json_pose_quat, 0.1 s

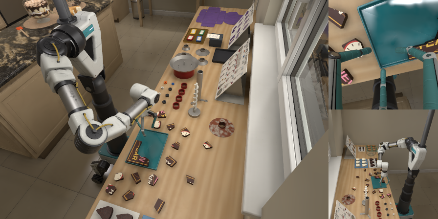R 321 -87 47, 0 0 -100, -72 -70 0, 68, tips 0 -40 199, 35 21 200, -35 20 200. Base. Camera 704 -763 1002, -25 65 -72, 95 31 -5
{"arm": {"position": [0.321, -0.087, 0.047], "rotation": [0.000, 0.921, -0.390, -0.002], "gripper": 0.068, "thumb": [0.000, -0.040, 0.199], "index": [0.035, 0.021, 0.200], "middle": [-0.035, 0.020, 0.200]}, "base": [0.000, 0.000, 0.000]}

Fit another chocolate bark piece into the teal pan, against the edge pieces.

{"arm": {"position": [0.294, -0.004, 0.045], "rotation": [-0.001, 0.913, -0.408, -0.001]}}
